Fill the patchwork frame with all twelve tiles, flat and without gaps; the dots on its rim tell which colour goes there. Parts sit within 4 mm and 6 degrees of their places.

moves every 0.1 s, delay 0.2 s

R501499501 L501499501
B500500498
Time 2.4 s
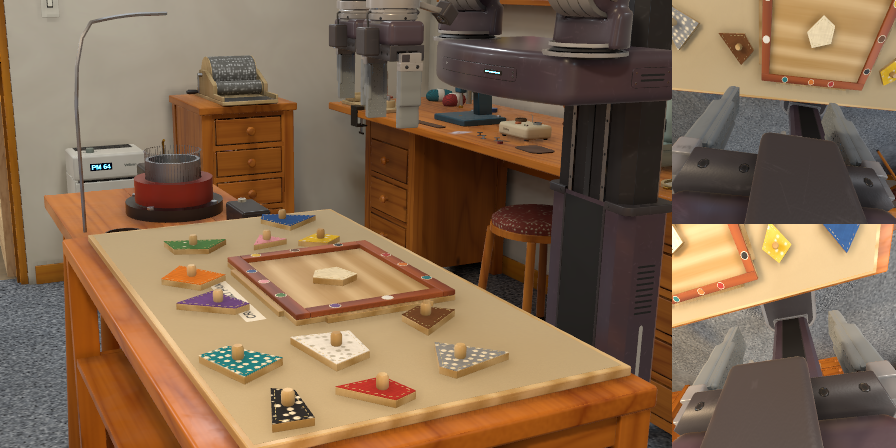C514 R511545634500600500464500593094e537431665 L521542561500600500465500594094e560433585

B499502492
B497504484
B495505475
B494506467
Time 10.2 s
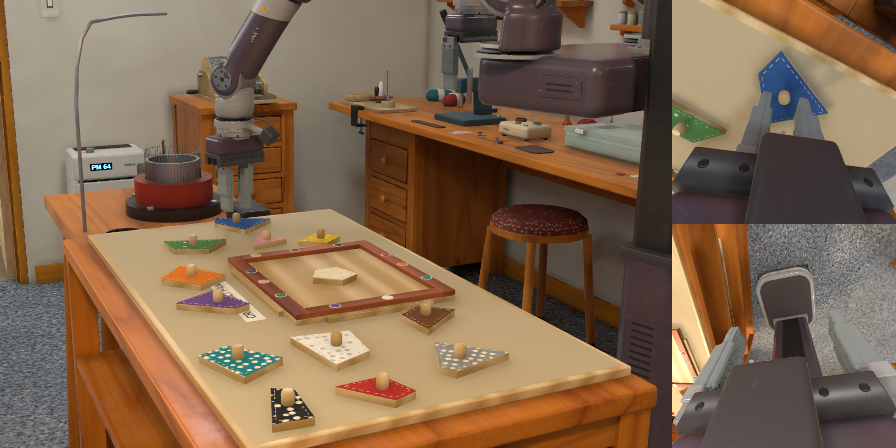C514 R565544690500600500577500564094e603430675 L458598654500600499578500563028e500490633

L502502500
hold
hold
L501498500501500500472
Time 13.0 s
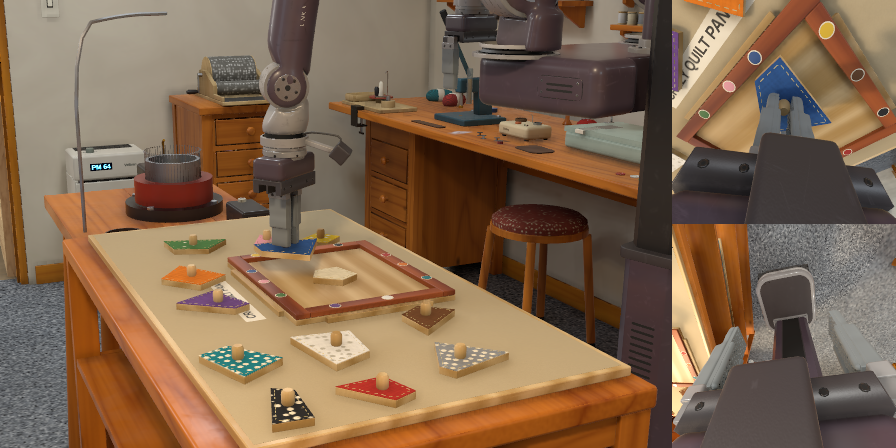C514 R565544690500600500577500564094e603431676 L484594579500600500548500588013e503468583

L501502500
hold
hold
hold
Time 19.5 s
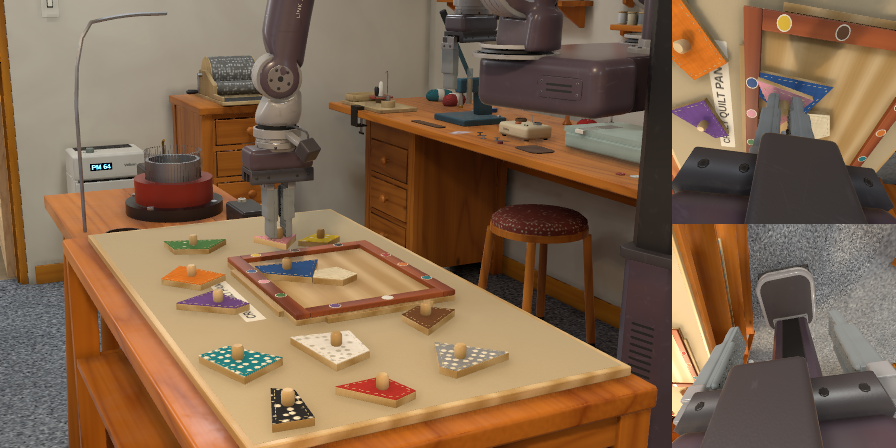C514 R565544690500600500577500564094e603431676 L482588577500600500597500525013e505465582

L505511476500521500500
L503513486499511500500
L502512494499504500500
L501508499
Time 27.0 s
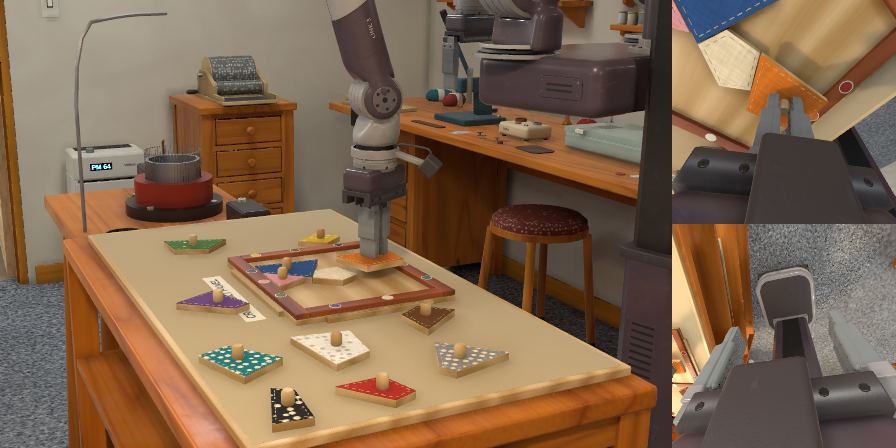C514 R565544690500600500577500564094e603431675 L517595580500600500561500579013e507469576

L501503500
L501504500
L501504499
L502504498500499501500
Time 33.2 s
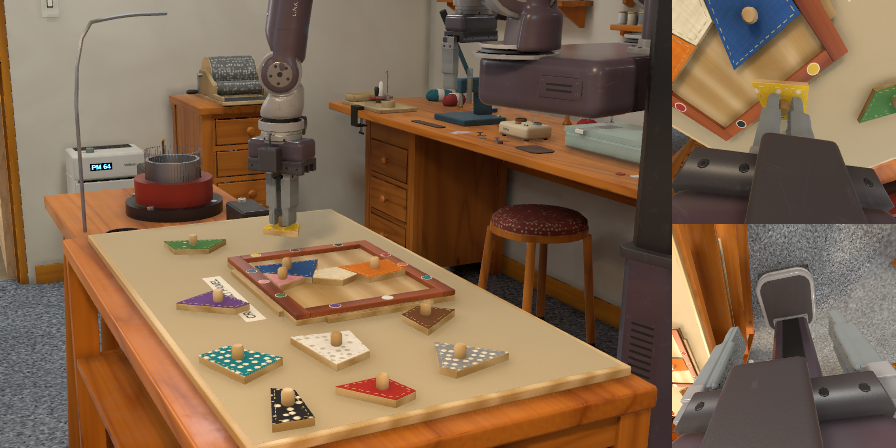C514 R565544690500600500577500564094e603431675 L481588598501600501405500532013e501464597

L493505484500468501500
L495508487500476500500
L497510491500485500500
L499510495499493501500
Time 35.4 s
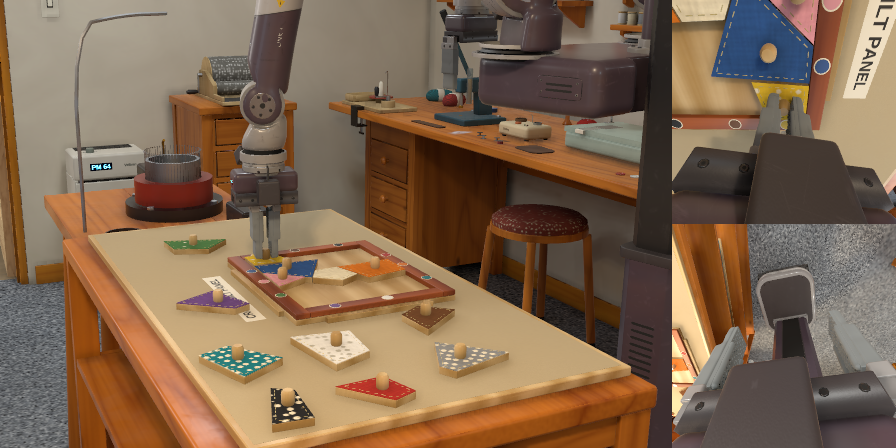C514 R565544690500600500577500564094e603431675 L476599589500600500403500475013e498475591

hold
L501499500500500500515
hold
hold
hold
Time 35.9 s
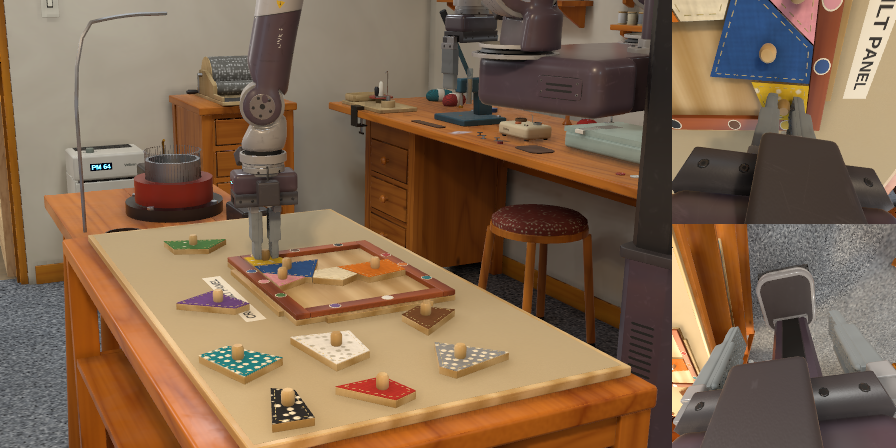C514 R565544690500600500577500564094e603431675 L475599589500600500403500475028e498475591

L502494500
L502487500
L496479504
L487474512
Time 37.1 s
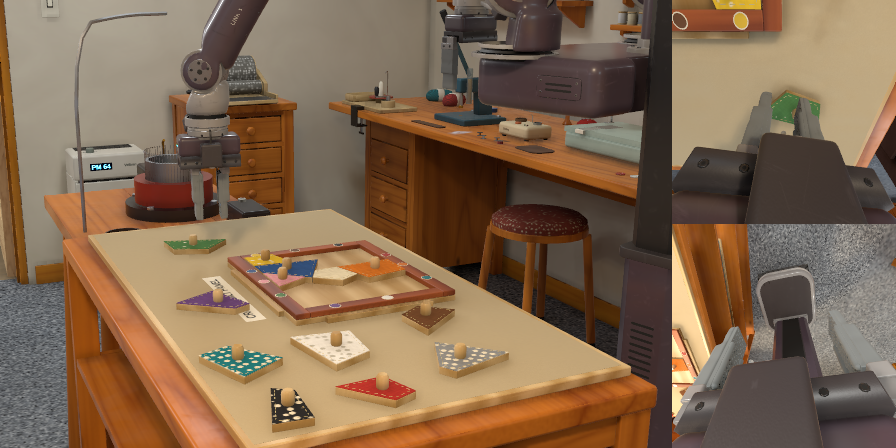C514 R565545690500600500577500564094e603431675 L449589612501600500403501475028e494479607

L489515510
L495512504
L500507500
L501503499
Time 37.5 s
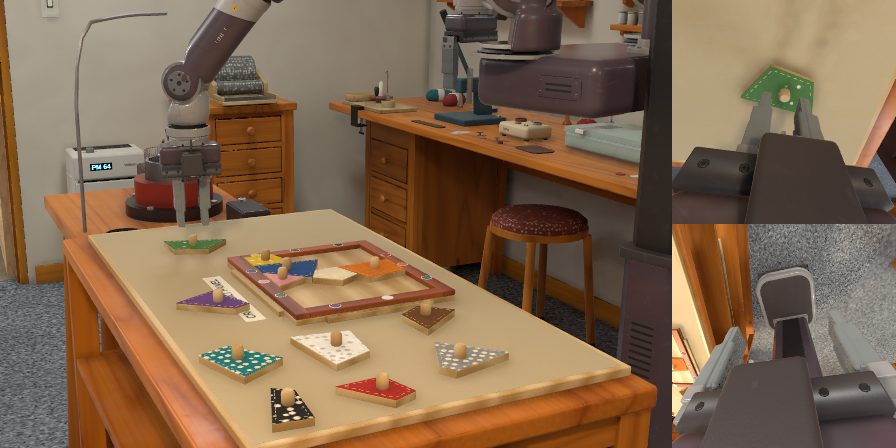C514 R565544690500600500577500564094e603431675 L443595618501600500403501475028e492489610

L502500500
hold
hold
L501507499
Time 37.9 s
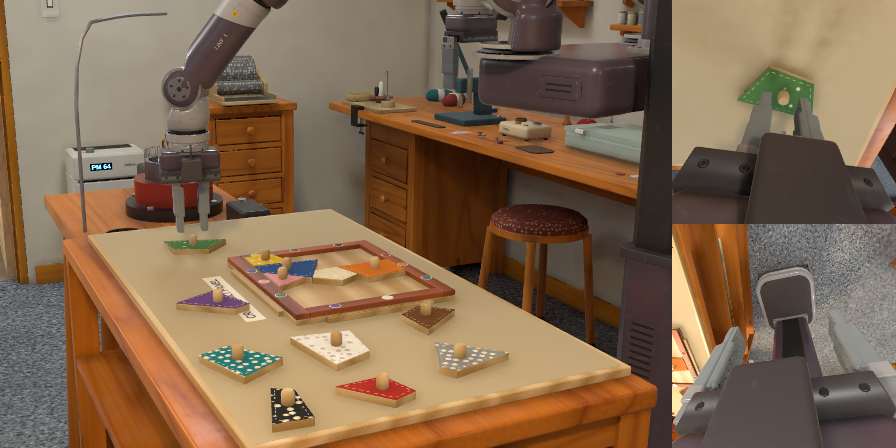C514 R565544690500600500577500564094e603431675 L444596618501600500403501475028e492489610

L501513499500500501500
L502512499
L502506500500500501472
hold
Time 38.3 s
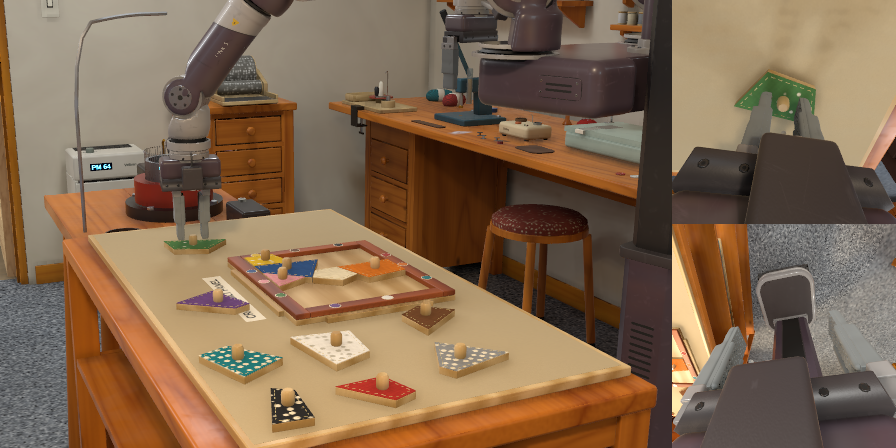C514 R565544690500600500577500564094e603431675 L443600617500600500403500475028e492493610

L501499500
hold
L501497500
L501489500
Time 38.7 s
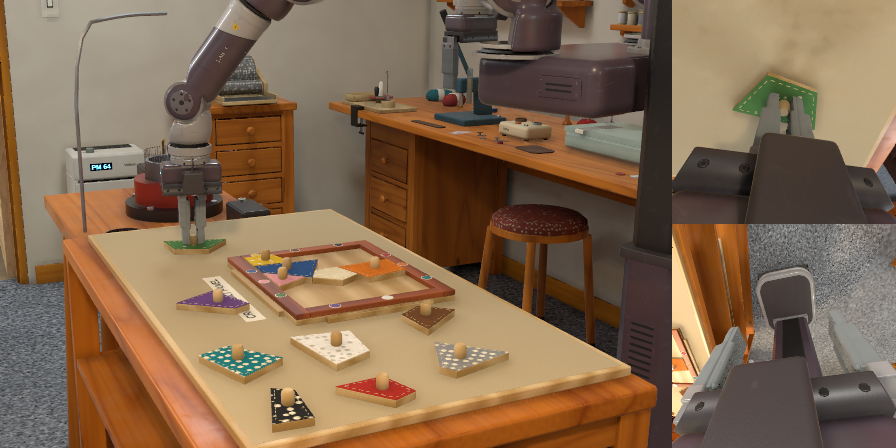C514 R565544690500600500577500564094e603431675 L444601617500600500403500475013e492494610

L503480498500501500500
L509474492500504499500
L515473485500509499500
L520479477500520500500
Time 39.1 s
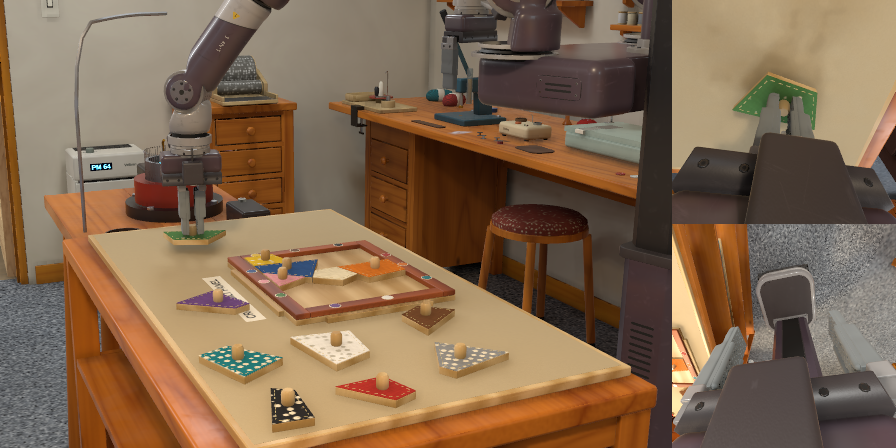C514 R565545690500600500577500564094e603431675 L445593615499600500402500479013e493486609

L524488472500531500500
L526494470500535499500
L527498470499536499500
L527499470499536499500
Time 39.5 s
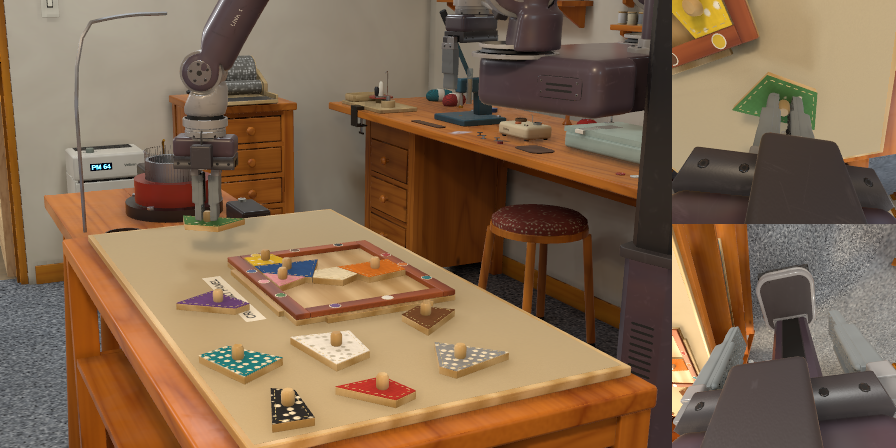C514 R565544690500600500577500564094e603431675 L454588605499600501402499518013e496474602

L527499470500536500500
L527499469500536500500
L527499469499536500500
L526498470499536499500
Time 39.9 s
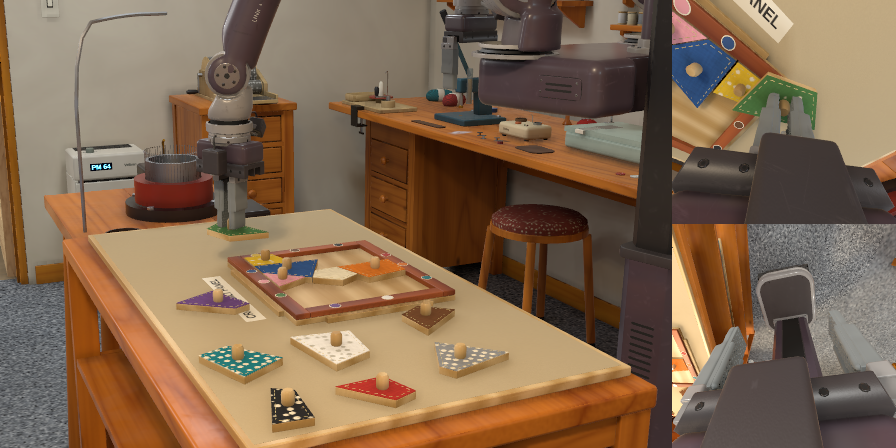C514 R565544690500600500577500564094e603431675 L465588592499600501425499566013e499469593

L526499470499536499500
L526499470500536500500
L526499470500536500500
L527499470499536500500
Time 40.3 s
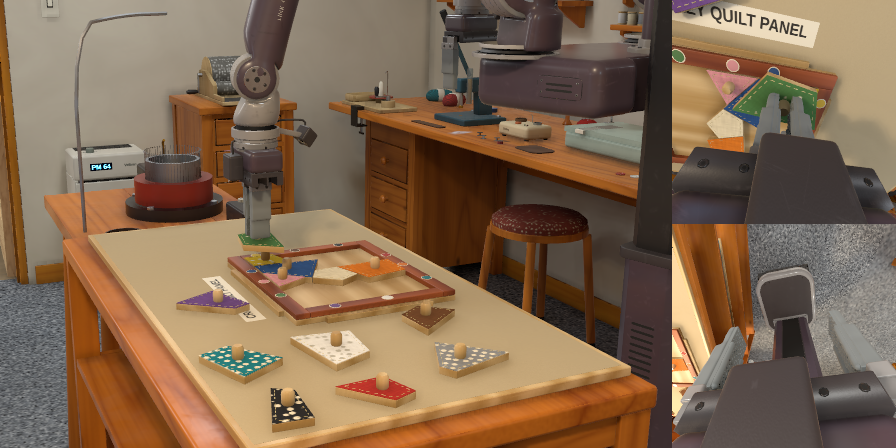C514 R565545690500600500577500564094e603431675 L476588578499600501471499596013e502466583

L526499469499536500500
L526501470499535499500
L524503472499533500500
L519508479500525500500
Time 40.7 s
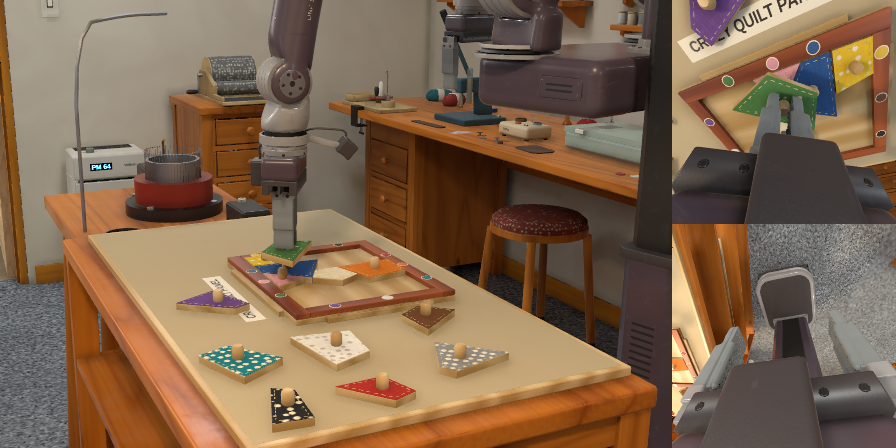C514 R565544690500600500577500564094e603431675 L488589564500600500530500595013e507465573

L513513485500516500500
L507513492499508500500
L503510498
L501505500
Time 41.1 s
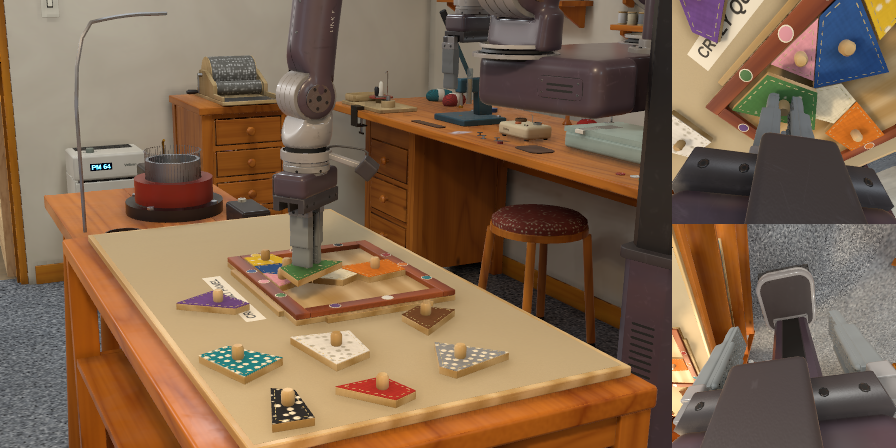C514 R565544690500600500577500564094e603431675 L493594558500600500549500587013e509469566

L501500500500500500500
hold
hold
hold
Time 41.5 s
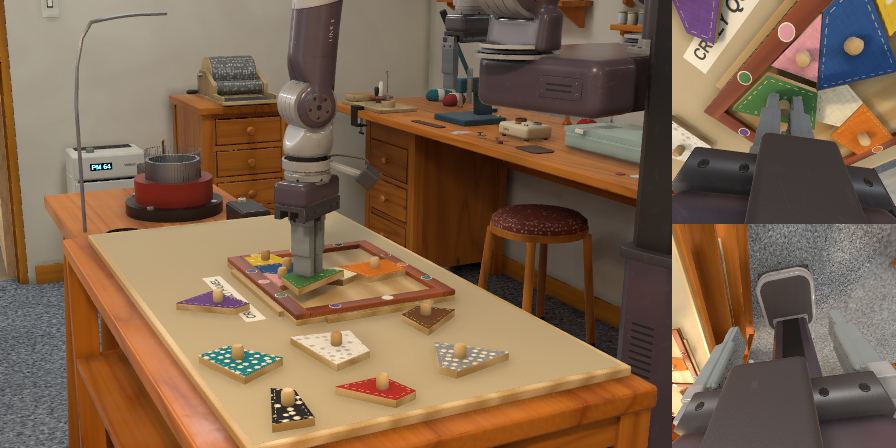C514 R565544690500600500577500564094e603431675 L493595558500600500550500587013e509470566

L501501501
L501503501500499500500
L501504501
L500504501
L500504501
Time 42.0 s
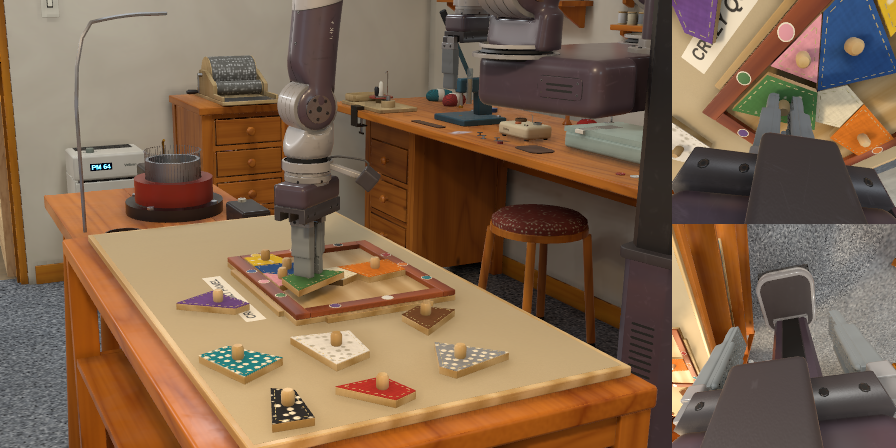C514 R565544690500600500577500564094e603431675 L493596558500600500549500587013e508471566

L500504501
L500503501
L500502501
L500501501
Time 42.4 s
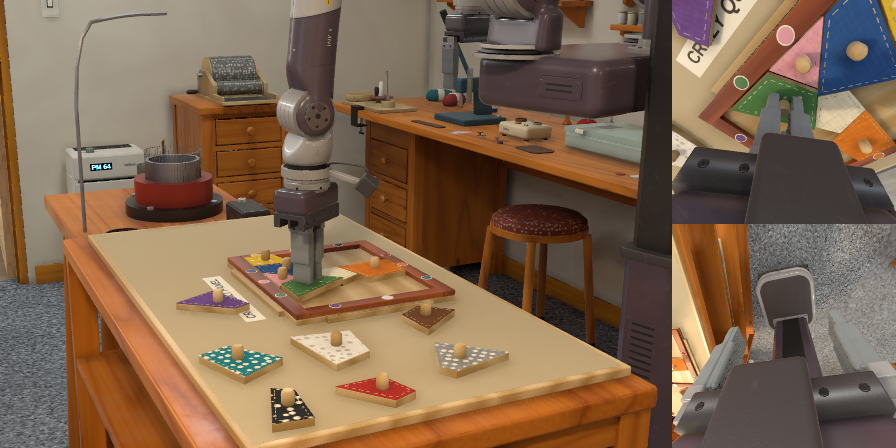C514 R565544690500600500577500564094e603431675 L493598559500600500549500587013e508473566

hold
hold
L501499500500500500515
hold
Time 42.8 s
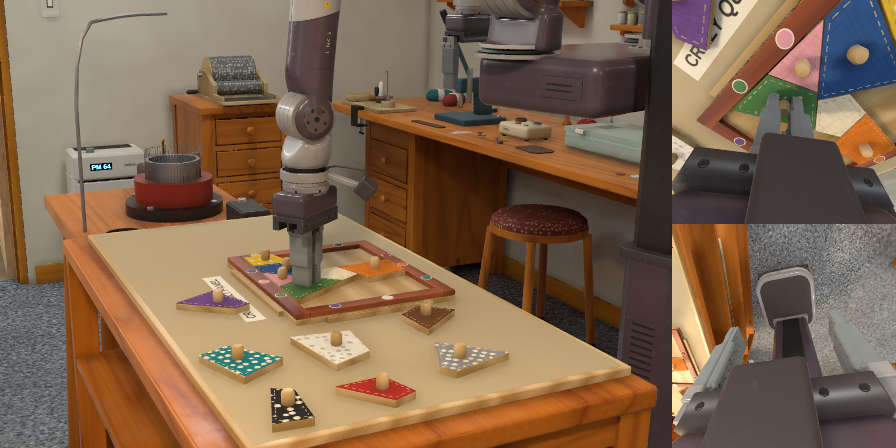C514 R565544690500600500577500564094e603431675 L492599559500600500549500587013e507474566

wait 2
L501498500
L501491500
L503482499
L514475493
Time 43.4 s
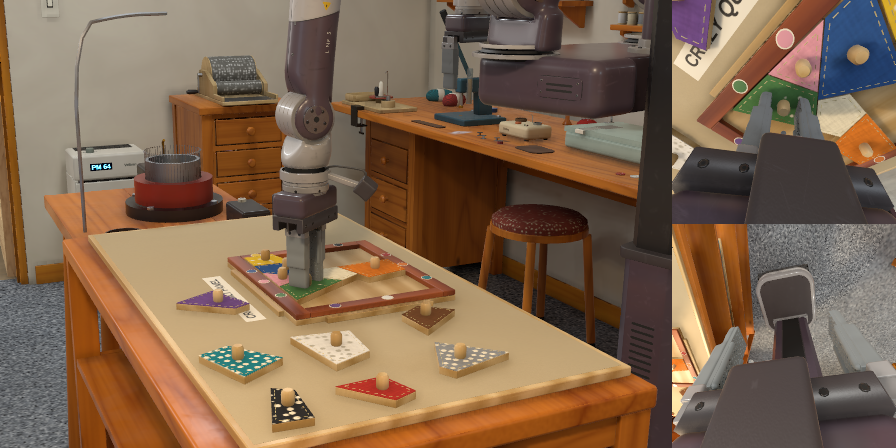C514 R565544690500600500577500564094e603431675 L492599559500600500549500587028e508472566

L526473486
L538482479
L546493474
Re501500500 L549498471e525496464
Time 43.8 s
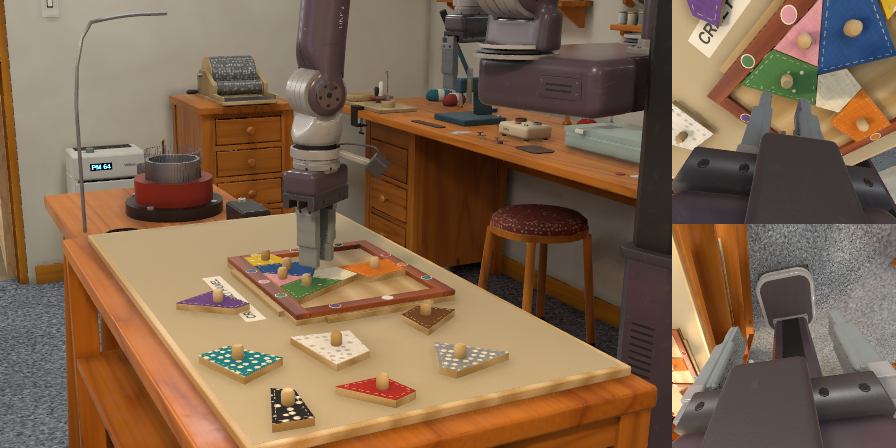C514 R565545690500600500577500564094e603431675 L500589554500600500549500587028e516463562

Re501500499 L548500472e524497461
L545503475
L540506478
L530510483
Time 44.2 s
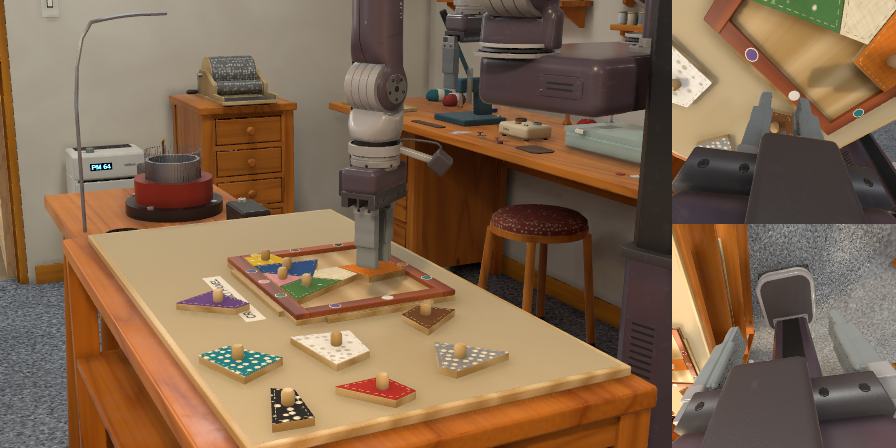C514 R565544690500600500577500564094e603431675 L520588543500600500549500587028e528462546

L520513487
L511513493
L504511497
L501506500
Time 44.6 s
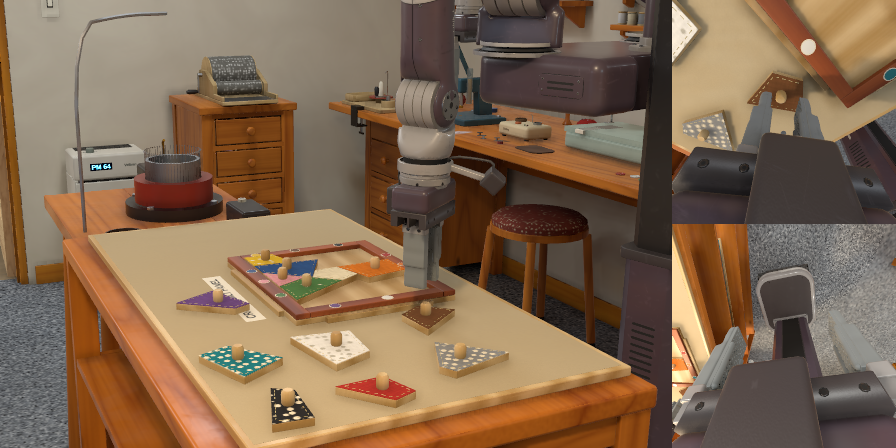C514 R565544690500600500577500564094e603431675 L533594536500600500549500587028e536467540

hold
hold
hold
hold
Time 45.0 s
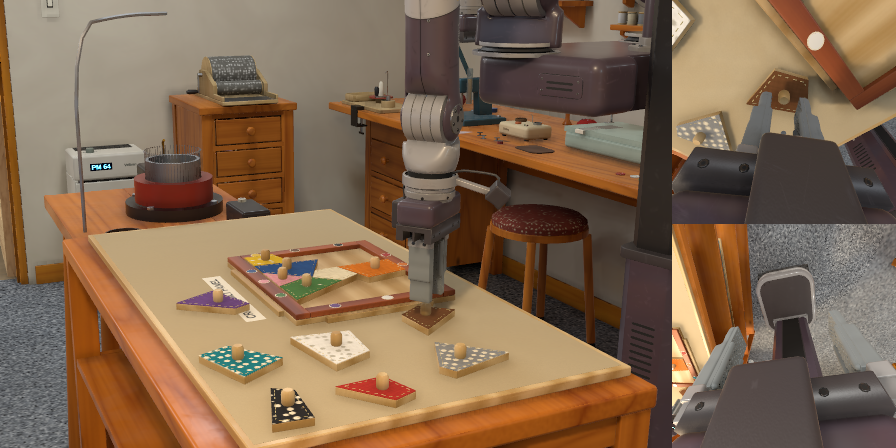C514 R565544690500600500577500564094e603431675 L533596535500600500549500587028e536469539

hold
L500500501
hold
hold
L500499500
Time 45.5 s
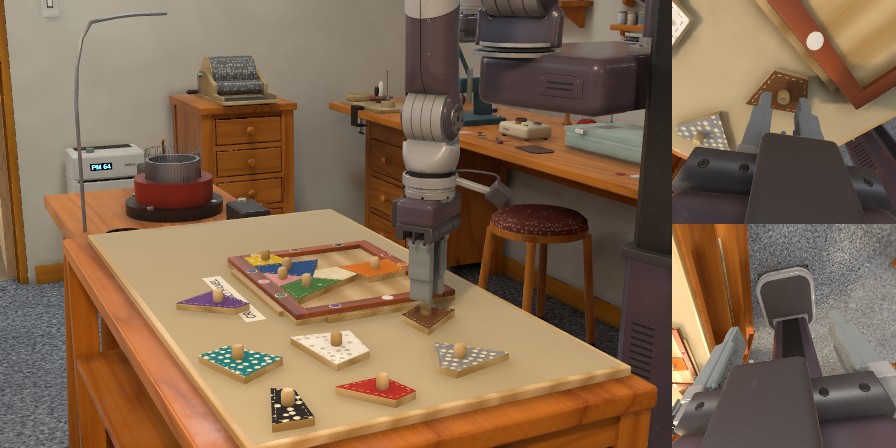C514 R565544690500600500577500564094e603431675 L532596535500600500549500587028e536469539

hold
L501500501
L501507501
L500513500
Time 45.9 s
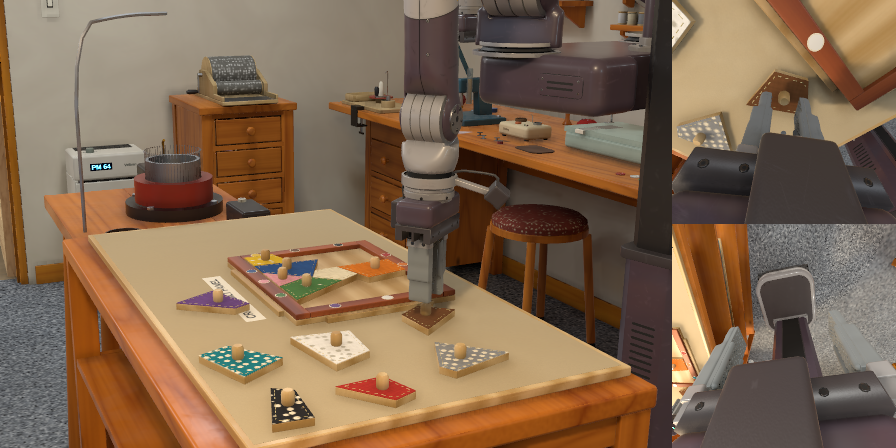C514 R565544690500600500577500564094e603431675 L532596535500600500549500587028e535469539

L500512500
L500507500500501501472
hold
hold
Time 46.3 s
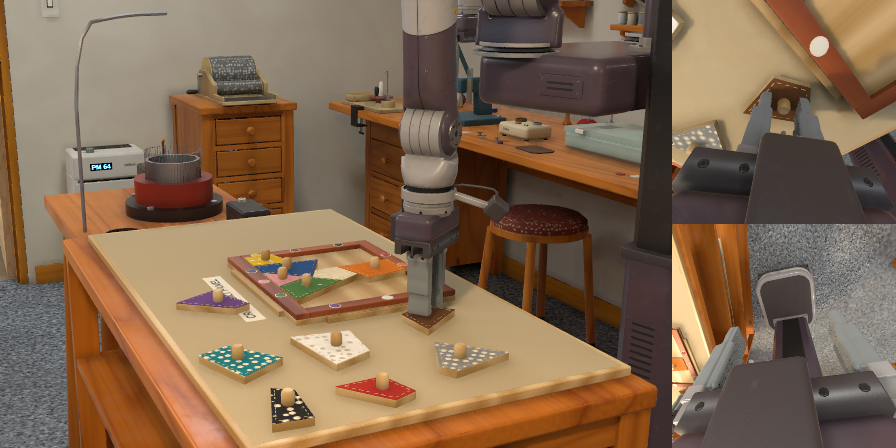C514 R565544690500600500577500564094e603431675 L532601535500600500550500587013e535474538

hold
L501498501
L501490501
L500482502500499500500
L496476508500496500500
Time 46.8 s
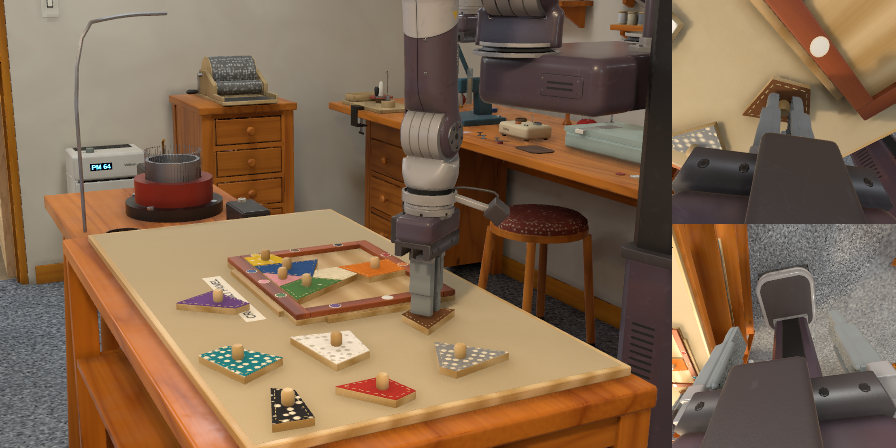C514 R565544690500600500577500564094e603431675 L532600535500600500550500587013e535472538

L491474515500492500500
L486480521500482499500
L484488525501471499500
L482495528501466500500
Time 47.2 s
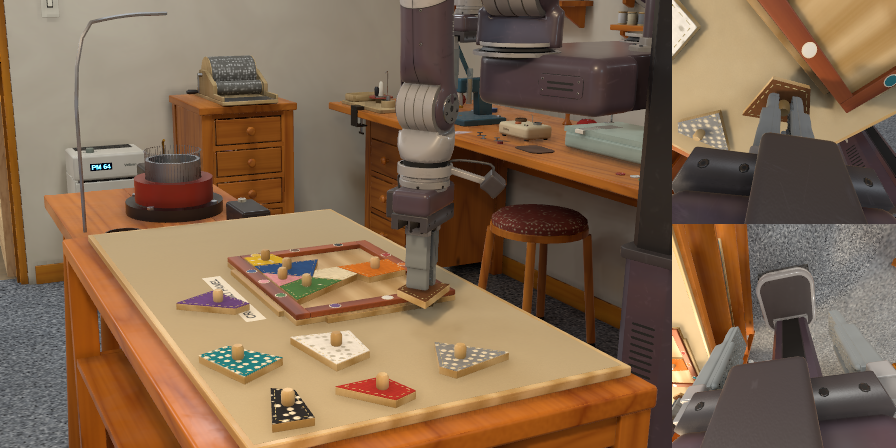C514 R565544690500600500577500564094e603431675 L529590539499600500541501591013e532463545

L482498528500466501500
L482499528500465501500
L482499528501465500500
L482500528501465500500
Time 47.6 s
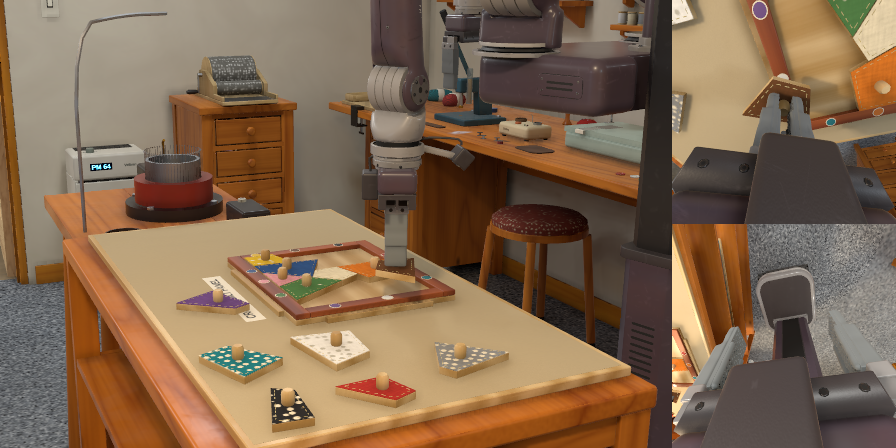C514 R565544690500600500577500564094e603431675 L521588551500600499492501600013e523461555

L482500527500465500500
Re501500500 L482500528500465501500e479501523
L482499528501465501500
L482499527501465501500
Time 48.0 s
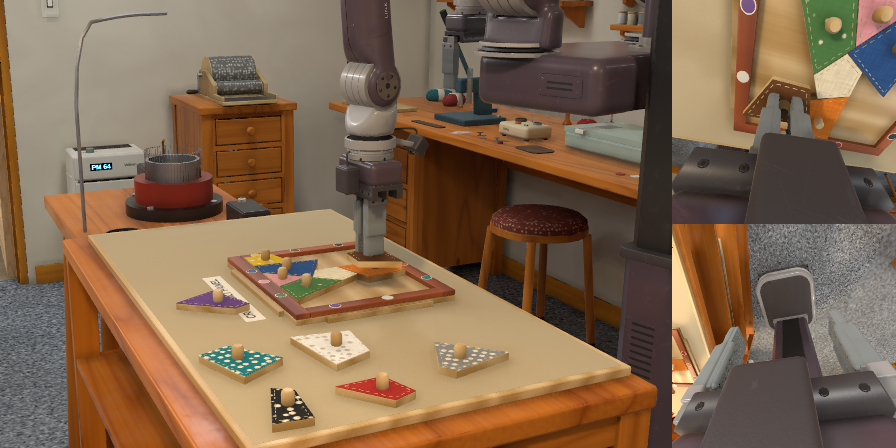C514 R565544690500600500577500564094e603431675 L512588563501600499442501582013e513461566

L481500527500464500500
L482500528500465500500
L482500528501465501500
L481499527501465501500
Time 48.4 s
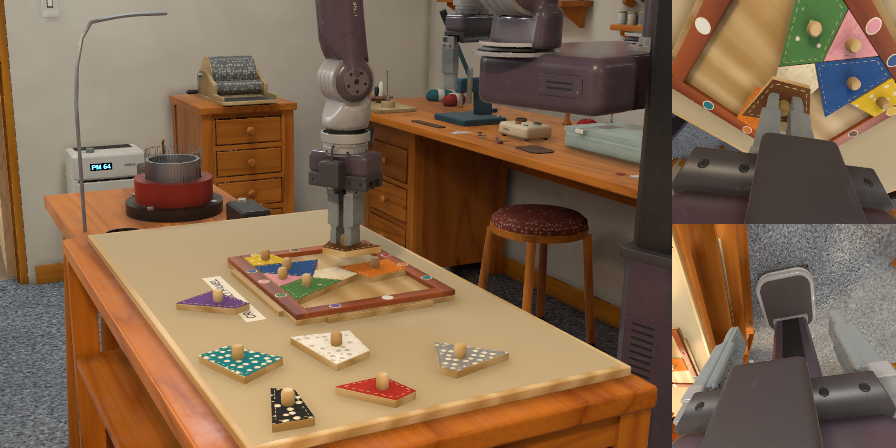C514 R565544690500600500577500564094e604431675 L504588575501600499409501541013e507461578

Re501500500 L482499526501465500500e489501525
Re501501500 L482501526500465500500e487503523
L482505525500466501500e493507523
L485509520500475501500e496512518
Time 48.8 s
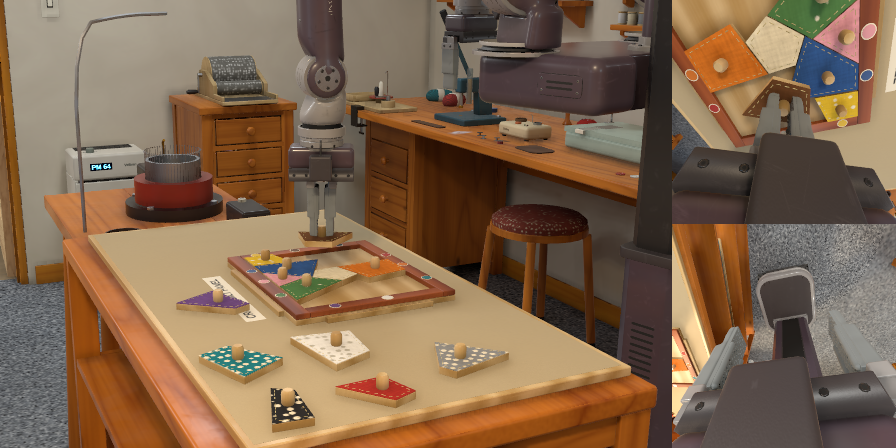C514 R565544690500600500577500564094e604431675 L496589587501600500401501489013e502462590

L490511514500484500500
L495510506500492500500
L498509501
L500505500
